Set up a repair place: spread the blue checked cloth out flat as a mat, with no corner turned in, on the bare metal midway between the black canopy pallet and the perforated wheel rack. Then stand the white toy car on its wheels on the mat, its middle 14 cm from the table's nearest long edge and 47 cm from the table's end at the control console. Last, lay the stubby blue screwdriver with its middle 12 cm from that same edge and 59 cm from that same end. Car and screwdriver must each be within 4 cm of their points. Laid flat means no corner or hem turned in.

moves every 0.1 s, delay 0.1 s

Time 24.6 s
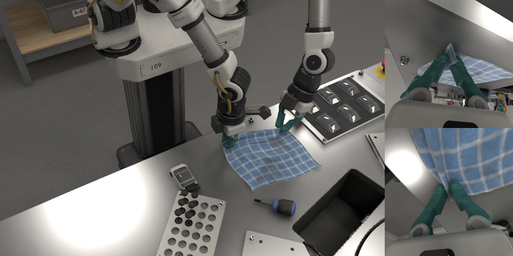C548 R524697411500600499538499408002e476586434 L560696424467591473562500421002e566588486

R497501500 L499500502
R497501503501501500530 L499499503500500500534
R496503504 L498499503
R497503504500500500500 L498500504
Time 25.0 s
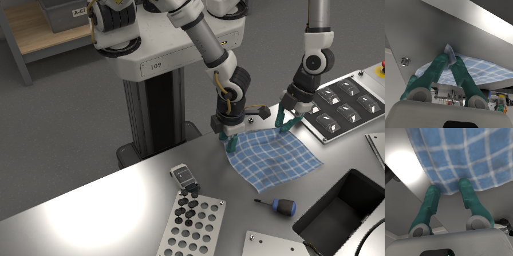C548 R523696411500600500537500407036e476586434 L560696425467590473562500421021e567588487

R497503504 L498501504
R497504504 L498501504
R497504504 L498501504
R497503504 L498500504
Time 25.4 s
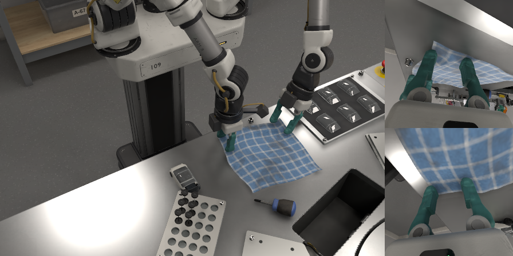C548 R523696413500600500537500407036e476585435 L560696426467590473562500421036e567587488

R498497503 L499495503
R499491501500500501490 L499489501500500499490
R500486498499500500490 L499485498500500500494
R500485497499500500494 L499485497
